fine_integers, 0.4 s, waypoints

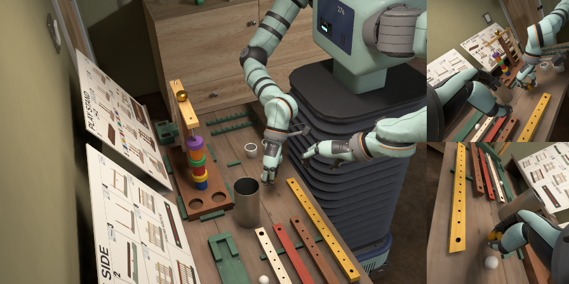R 354 194 45, -1 0 -100, 71 70 0, 12, tips 13 27 103, 18 50 105, 3 54 104. L 293 331 202, 9 -34 -93, -87 43 -24, 46, tips 12 -10 104, 18 -69 105, 3 -69 105. Base. Camera 691 941 882, -18 -75 -64, -95 30 -9
35444,19395,4531,-12082,-28916,17,1223,1267,2702,10339,1753,4995,10458,321,5374,10437,29326,33067,20207,15350,-25734,5303,4598,1248,-1010,10412,1764,-6858,10528,316,-6877,10506,0,0,0

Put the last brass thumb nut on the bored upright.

37232,15882,11620,-9919,-29733,22,0,1363,3796,10046,1751,4370,10256,324,5013,10348,29329,33048,20213,15352,-25736,5305,4651,1263,-973,10414,1760,-6880,10529,320,-6897,10508,12,-5,-2
